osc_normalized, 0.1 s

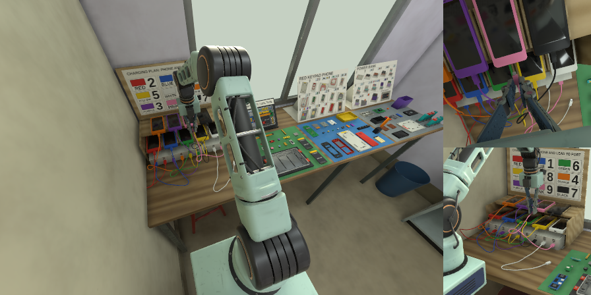R 656 48 153, 8 -1 -100, 0 -100 1, 11. Base. Camera -5 110 709, 64 -22 -74, -32 -95 0

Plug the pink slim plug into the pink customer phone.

[0.000, 0.000, 0.000, 0.000, 0.000, 0.000, 1.00, 0.000, 0.000, 0.000]
